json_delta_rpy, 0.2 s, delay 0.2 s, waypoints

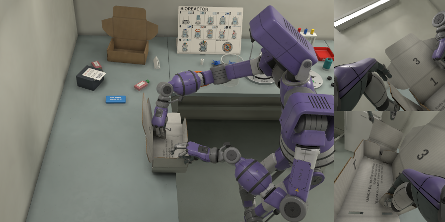R 550 -141 845, -11 1 -99, 40 92 -4, 0, tips 14 39 124, 19 51 125, 7 50 124, -10 43 55. L 486 115 969, 64 -16 -75, -73 19 -66, 62, tips 14 -8 124, 24 -85 126, 6 -85 125, -10 -40 66. Base. Camera 624 1122 2137, -5 -74 -67, -100 3 4

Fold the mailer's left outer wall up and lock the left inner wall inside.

{"right": {"position": {"x": -1.4, "y": -3.2, "z": -12.8}, "rotation": {"roll": -0.1, "pitch": 1.7, "yaw": -0.2}, "thumb": {"thumb_x": 5.5, "thumb_y": 31.4, "thumb_z": -16.2}, "index": {"index_x": 0.7, "index_y": -14.6, "index_z": -6.9}, "middle": {"middle_x": -2.8, "middle_y": -13.7, "middle_z": -7.2}, "ring": {"ring_x": 0.0, "ring_y": -0.1, "ring_z": 0.3}}, "left": {"position": {"x": 8.2, "y": -60.3, "z": 0.0}, "rotation": {"roll": 0.7, "pitch": 3.4, "yaw": 0.0}, "grip": 0.63, "thumb": {"thumb_x": 0.5, "thumb_y": -1.3, "thumb_z": -0.5}, "index": {"index_x": 0.0, "index_y": -0.1, "index_z": 0.0}, "middle": {"middle_x": 0.0, "middle_y": -0.6, "middle_z": 0.0}, "ring": {"ring_x": -0.5, "ring_y": 0.0, "ring_z": 0.0}}}
